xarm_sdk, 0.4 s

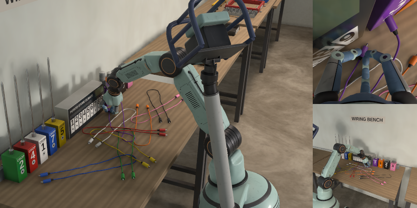R 588 -207 15, 32 -34 -89, -86 -50 -12, 5, tips 0 -17 146, 5 5 145, -4 5 141. Base. Camera -302 1491 1005, 32 -84 -45, -93 -37 3
arm.set_servo_cartesian([588.0, -207.2, 14.6, -172.1, -26.7, -63.5])
arm.set_gripper_position(30)
arm.move_thumb(0.0, -17.4, 145.7)
arm.move_index(5.5, 4.9, 145.1)
arm.move_middle(-4.1, 5.4, 141.2)
base.move(0.0, 0.0, 0.0)

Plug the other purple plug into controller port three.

arm.set_servo_cartesian([579.6, -177.6, 67.0, -171.1, -27.6, -58.8])
arm.set_gripper_position(77)
arm.move_thumb(0.0, 6.1, 133.2)
arm.move_index(-19.5, -11.0, 124.2)
arm.move_middle(12.8, -7.6, 128.2)
